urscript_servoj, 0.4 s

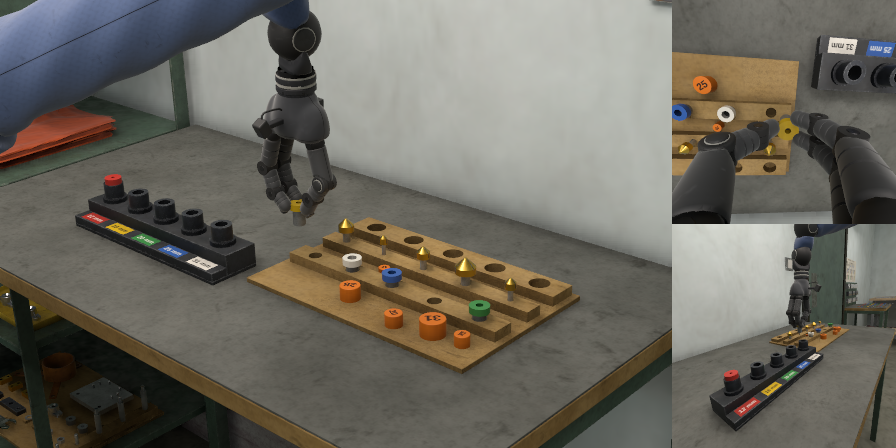R joints 119 36 -119 113 -67 17 69, 713 -161 113, 1 6 -100, -11 99 6, 14, tips 0 -17 176, 15 17 177, -15 22 178. Torso joints 624. Camera -223 -1445 751, 57 72 -39, 78 -63 -4
servoj([2.0771, 0.6262, -2.0763, 1.9770, -1.1717, 0.2949, 1.2080])
rq_move(231)
set_thumb([0.000, -0.017, 0.176])
set_index([0.015, 0.017, 0.177])
set_middle([-0.015, 0.022, 0.178])
set_torso([0.624])

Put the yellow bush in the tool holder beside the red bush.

servoj([2.0855, 0.5180, -1.9990, 2.0329, -1.1675, 0.2902, 1.3812])
rq_move(255)
set_thumb([0.000, 0.008, 0.163])
set_index([0.015, 0.001, 0.170])
set_middle([-0.015, -0.002, 0.168])
